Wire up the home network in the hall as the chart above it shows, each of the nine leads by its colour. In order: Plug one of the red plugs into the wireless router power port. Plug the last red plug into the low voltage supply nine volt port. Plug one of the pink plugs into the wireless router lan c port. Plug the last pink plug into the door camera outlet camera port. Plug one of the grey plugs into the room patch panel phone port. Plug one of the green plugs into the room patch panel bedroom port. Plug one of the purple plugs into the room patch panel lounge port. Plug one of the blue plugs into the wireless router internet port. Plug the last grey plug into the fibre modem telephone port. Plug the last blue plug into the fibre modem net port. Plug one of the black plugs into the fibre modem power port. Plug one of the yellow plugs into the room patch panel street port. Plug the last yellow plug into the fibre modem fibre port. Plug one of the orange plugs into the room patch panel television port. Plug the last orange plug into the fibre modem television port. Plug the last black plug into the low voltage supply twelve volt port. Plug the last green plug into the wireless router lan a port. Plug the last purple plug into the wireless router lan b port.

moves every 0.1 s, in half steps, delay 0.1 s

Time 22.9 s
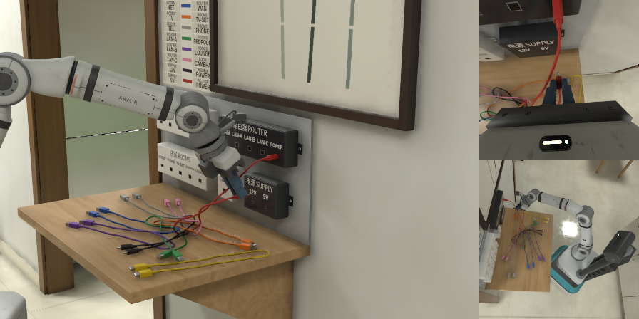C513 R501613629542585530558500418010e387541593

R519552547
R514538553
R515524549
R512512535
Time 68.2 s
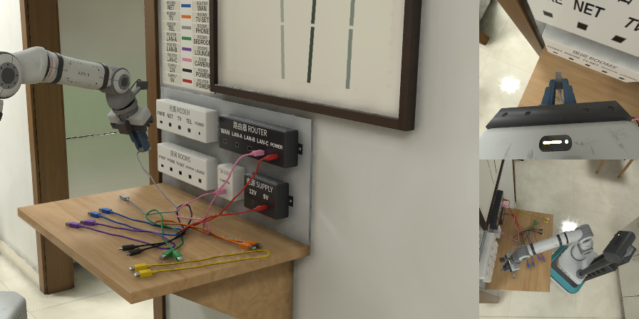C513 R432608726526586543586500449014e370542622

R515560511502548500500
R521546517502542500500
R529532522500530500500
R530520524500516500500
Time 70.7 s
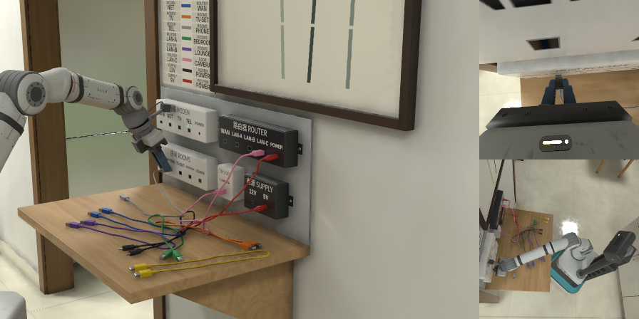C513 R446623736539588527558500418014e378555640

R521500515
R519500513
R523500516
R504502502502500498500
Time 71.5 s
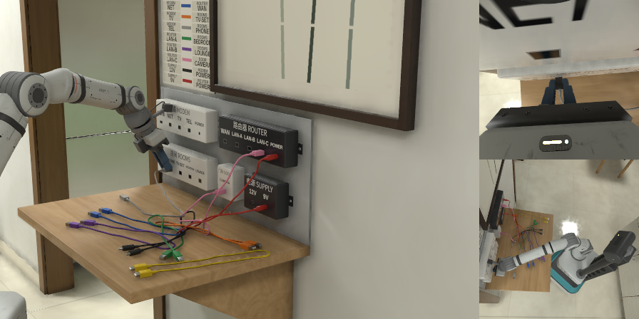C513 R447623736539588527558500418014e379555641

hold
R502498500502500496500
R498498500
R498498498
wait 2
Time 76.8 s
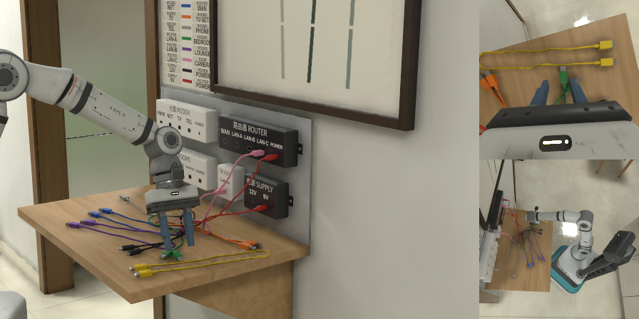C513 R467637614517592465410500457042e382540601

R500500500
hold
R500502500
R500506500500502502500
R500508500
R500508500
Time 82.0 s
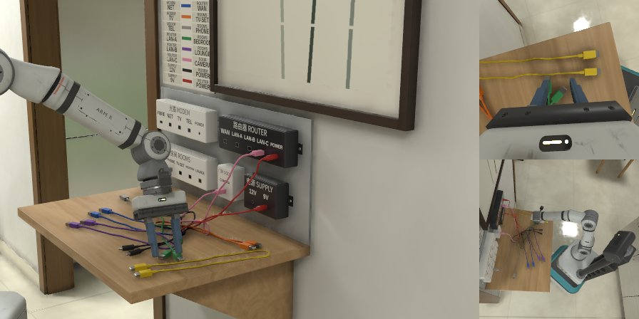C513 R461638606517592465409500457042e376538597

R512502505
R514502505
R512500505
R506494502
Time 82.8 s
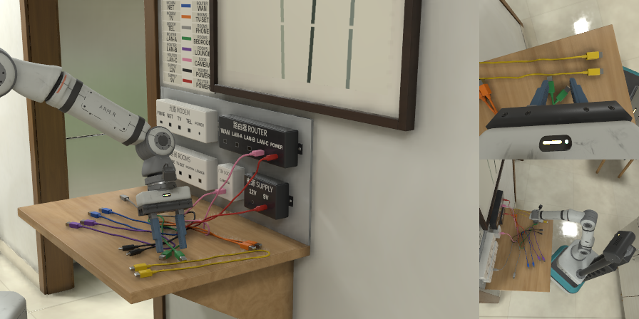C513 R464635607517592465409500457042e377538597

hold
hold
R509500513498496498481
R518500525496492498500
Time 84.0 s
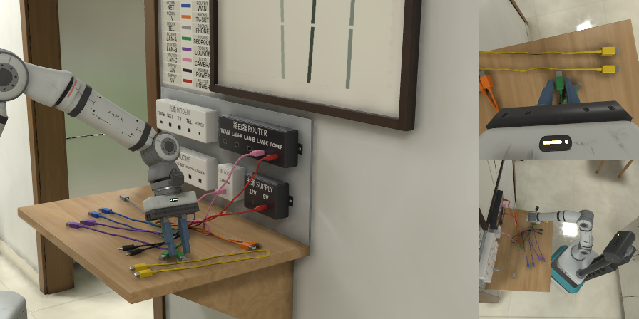C513 R468640611520591464412500452023e382540600

R500498500498500500477
hold
R500500500
hold
hold
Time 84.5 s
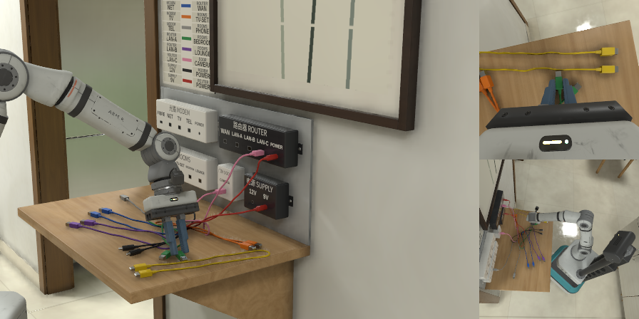C513 R468640611520591463412500452014e382540600

hold
R500498500
R498480502
R498458504502498500500
R493440512500494500500
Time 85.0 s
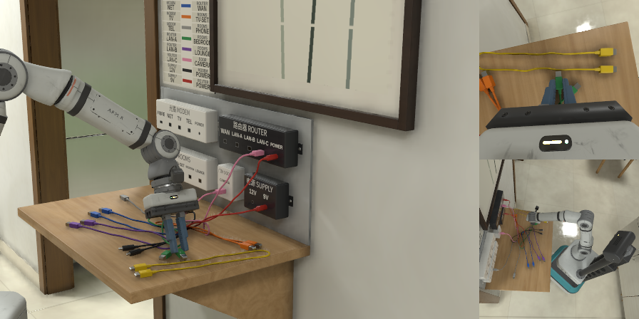C513 R467637611520591463412500452014e381540600

R490434523500490500500
R487442547498478500500
R485456567498466498500
R484470587496454498500
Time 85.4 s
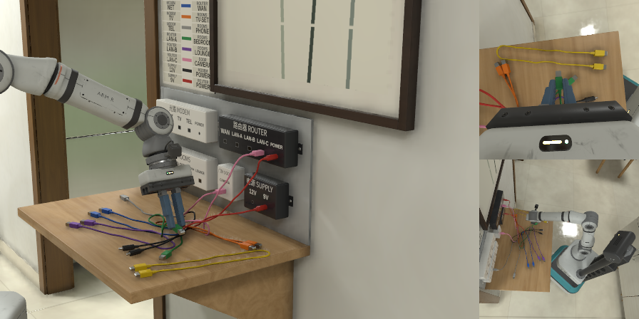C513 R465625618524591465419500442014e375538599

R483478599496448498500
R483484607498446498500
R482488609498446496500
R482494611498446496500
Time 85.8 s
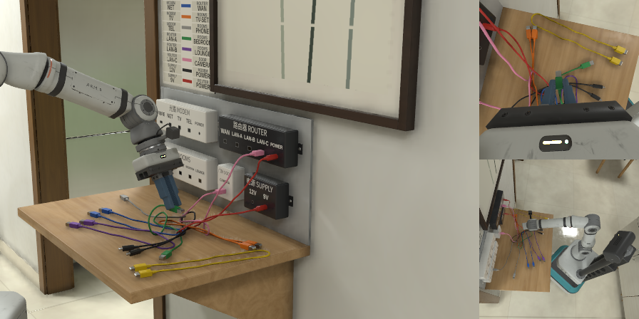C513 R462621639537589475445499416014e370537601

R482500613500444496500
R482502613500444498500
R480500613500444498500
R480498615500446496500
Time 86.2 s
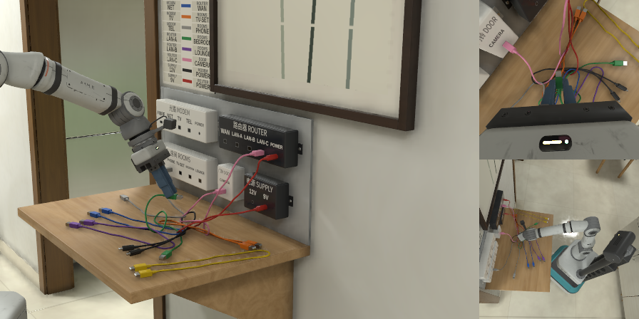C513 R458620662546588491482499402014e368537605

R480496613500446496500
R478494613502444496500
R478494613502444496500
R480496609502446496500
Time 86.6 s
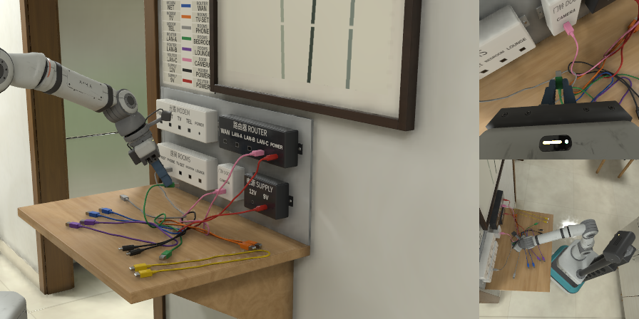C513 R453620686548587510522499402014e369538611

R483502603502450496500
R496514586502456496500
R509524567502464498500
R523522548502478500500
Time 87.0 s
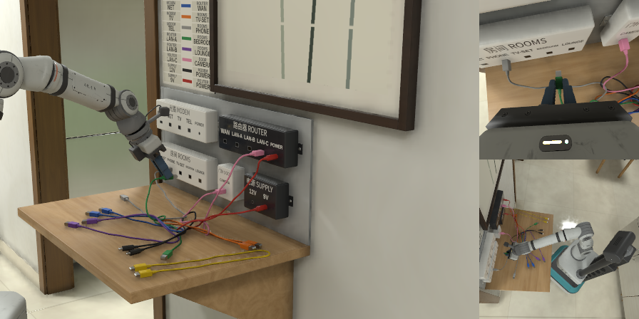C513 R451621706544586527553499415014e372541618

R528514530
R519506515
hold
hold
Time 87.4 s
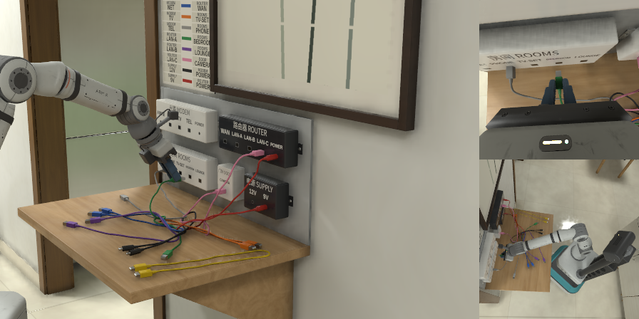C513 R456624712542585530558500419014e377545623

hold
hold
hold
R506498500
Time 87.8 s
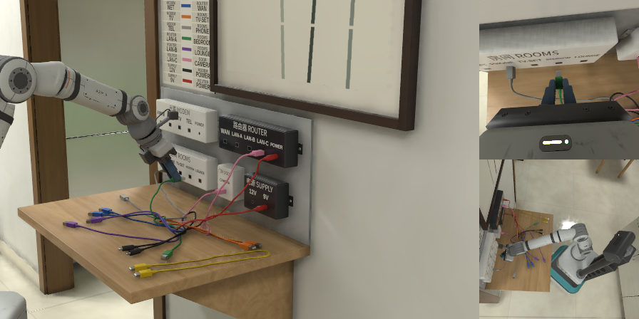C513 R455624711542585530558500419014e377545623

R510498503
R512498505502500500500
R510496505
R510496505
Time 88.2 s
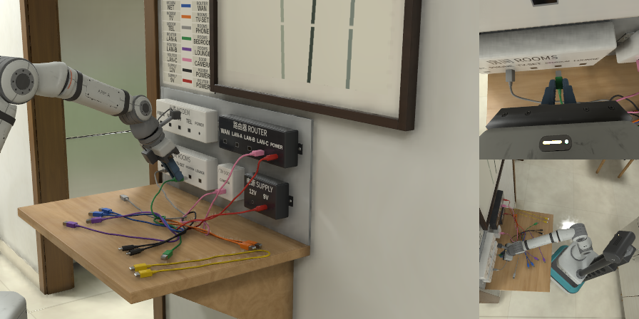C513 R457624712542585531558500419014e378545624

R510500507
R510502507
R510500507
R510498507
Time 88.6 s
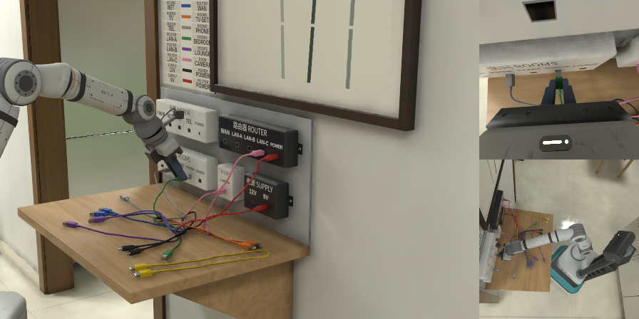C513 R459624713542585531558501419014e379547625

R510498507
R510500507500500498500
R512500507
R514500507
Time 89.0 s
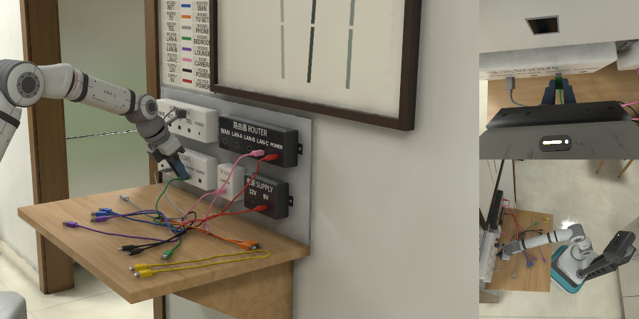C513 R461623714542585531559500419014e380548626

R513500509
R517500511
R519500511
R521500513
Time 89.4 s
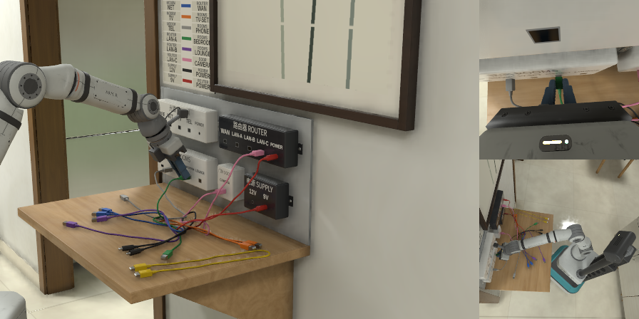C513 R461623715541586530559500419014e381548627

R519500513
R523500514
R504502502500500500500
R504502502502500498500
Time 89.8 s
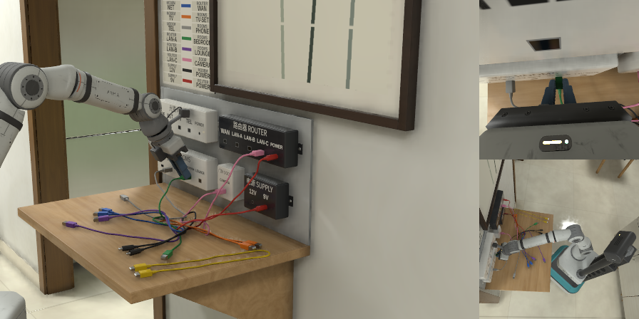C513 R462623715541587529558500419014e382549628

hold
hold
hold
hold
R502500500502500496500
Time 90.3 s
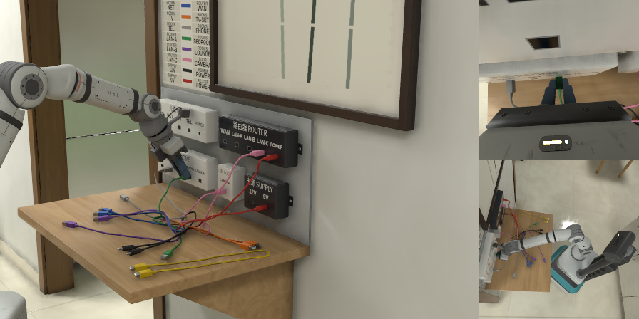C513 R462623715541586530558500419014e382549628

R500498498
hold
R500498498
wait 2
R500498498500500498510
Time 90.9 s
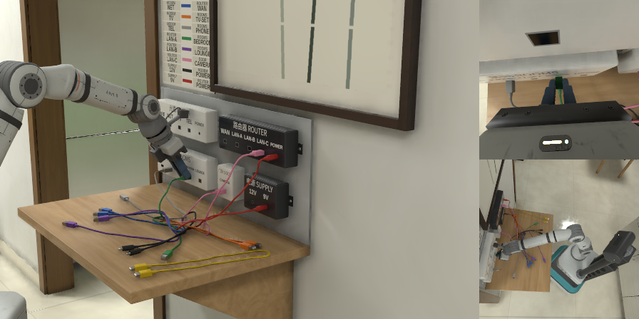C513 R462623715542585531559500419014e381548627

R500498498500500498509
hold
hold
hold
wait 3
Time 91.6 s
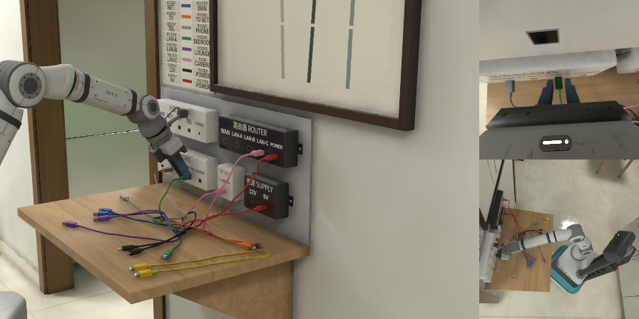C513 R462623715543585531559500419023e381548627

R485486491
R471470480500498500500
R460458473500494500500
R460462473500488502500
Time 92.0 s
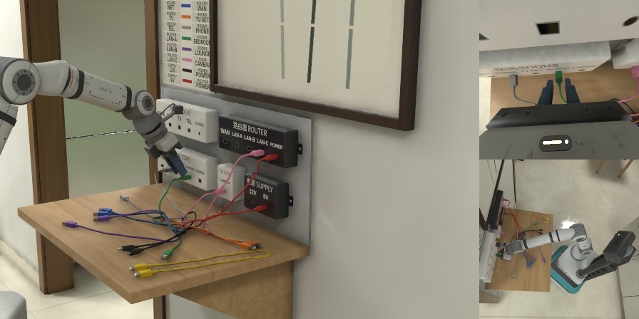C513 R458619712543585531559500420023e378546624

R465472478500474502500
R473484482500460500500
R473494484498450500500
R469498482498444502500
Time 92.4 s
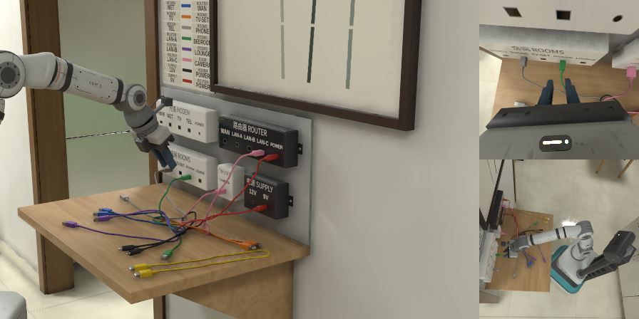C513 R451614708535585540575500434023e373541617

R465498478498438502500
R464502473498434500500
R460504471496430500500
R460506471496428500500
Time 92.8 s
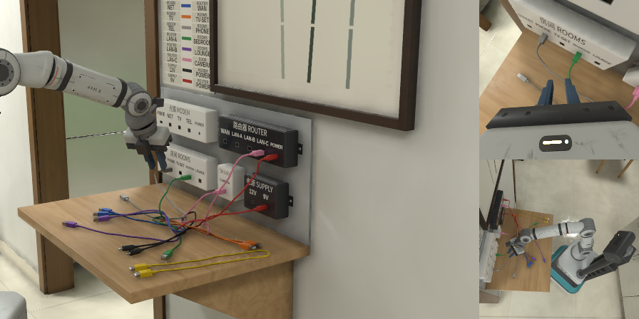C513 R444614703514586549596500473023e372539611

R462510469498426500500
R460510467498426500500
R460508465496428500500
R462510465496428498500
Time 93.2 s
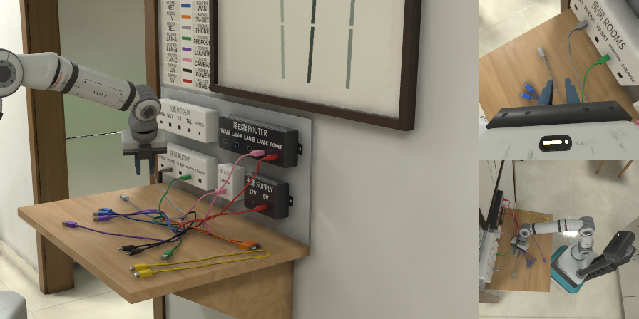C513 R435616697488587549597500525023e375540609

R464510465498428498500
R464512463498428500500
R465512461498428498500
R465512461498428498500
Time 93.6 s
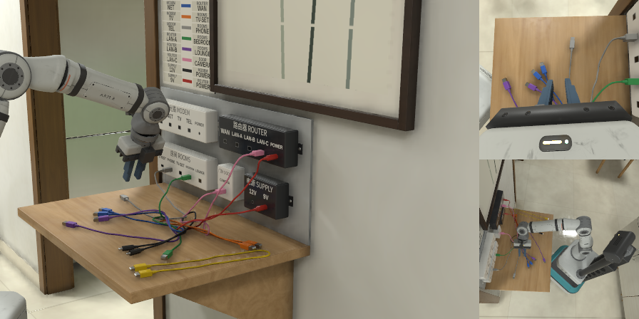C513 R428618689466587535572500569023e378541611

R464512463498428498500
R466514464498430498500
R470514466498434498500
R472512470498440498500
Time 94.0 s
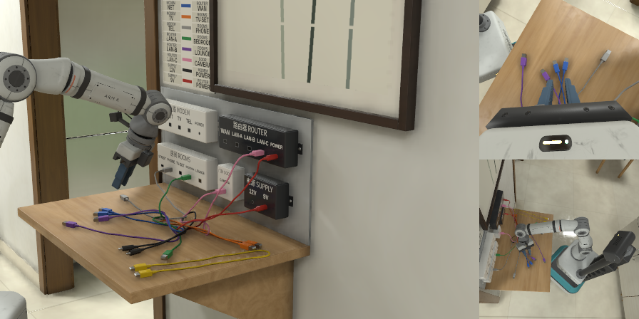C513 R421621681455588514529499596023e380543614

R478514476498446498500
R479516479500452498500
R483520485500466498500
R483522489500478500500
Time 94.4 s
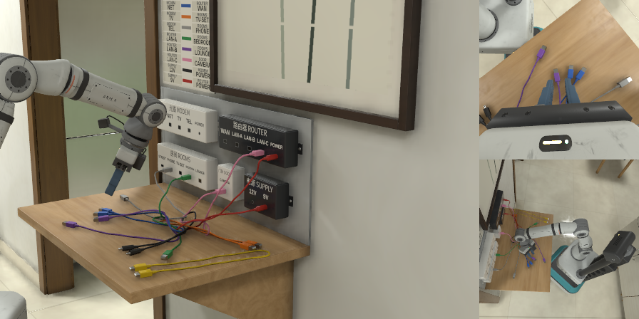C513 R416624676454589497492499600023e380543616

R488516495
hold
hold
hold
R498518498500500498500
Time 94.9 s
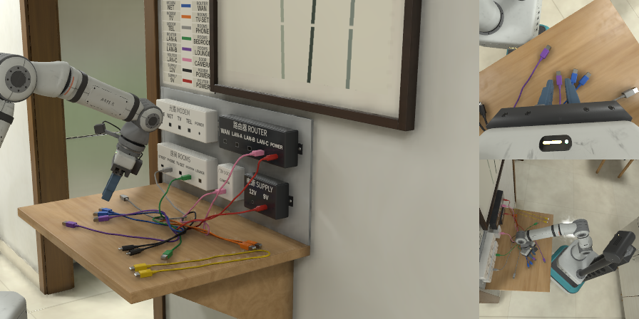C513 R414627675455589494486499599023e379543617

R496536498
R492548497498500496500
R492548497
R494540498
